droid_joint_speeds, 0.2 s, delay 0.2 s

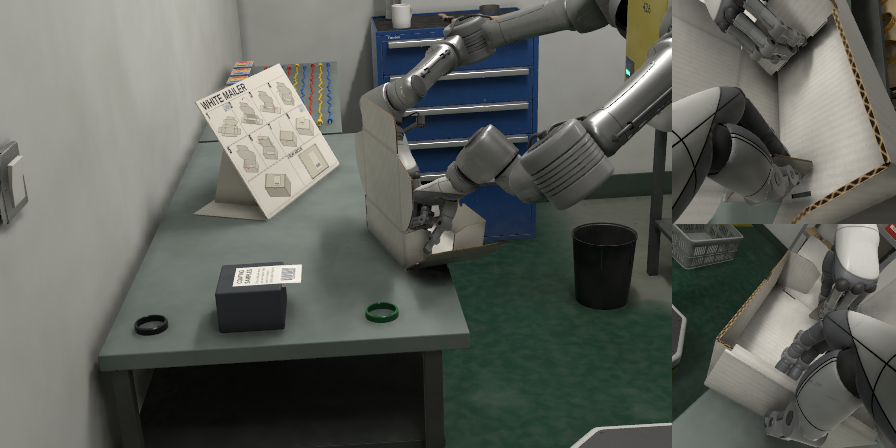R joints 57 50 -69 103 100 -56 -51, 566 -115 914, 0 0 -100, -23 97 0, 41, tips 14 24 133, 24 81 135, 7 82 134, -11 80 132. L joints 56 49 -91 123 9 -61 51, 550 81 912, 30 22 -93, -61 79 -1, 0, tips 17 -41 133, 18 -54 135, 7 -48 68, -11 -47 60. Torso joints 816. Base. Camera 686 1708 1580, 2 -94 -35, -100 1 -6

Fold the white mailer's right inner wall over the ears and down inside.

[-0.02, 0.00, 0.00, -0.02, 0.00, 0.00, -0.03, 0.80, 0.001, 0.018, -0.005, 0.000, -0.011, -0.004, 0.000, -0.010, 0.000, 0.000, -0.006, -0.003, 0.00, 0.00, 0.00, 0.00, 0.00, 0.00, 0.00, 1.00, 0.005, 0.005, 0.003, 0.000, 0.000, 0.000, 0.000, 0.000, 0.000, 0.000, 0.000, 0.000, 0.000, 0.000, 0.000, 0.00]
